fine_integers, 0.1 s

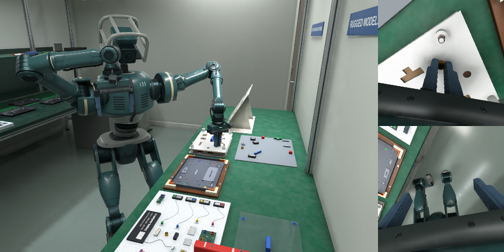R 392 -141 344, 0 0 -100, 0 -100 0, 110. L 263 425 48, 0 0 -100, 2 -100 0, 12. Base. Camera 1384 -361 616, -83 45 -32, 48 88 0
39199,-14076,34421,-31412,2,-4,11000,26326,42505,4778,-31388,-255,-58,1201,0,0,0

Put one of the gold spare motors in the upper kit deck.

39211,-14061,34415,-31415,0,-1,11000,26326,42506,4678,-31395,-250,-53,2701,1,0,-1
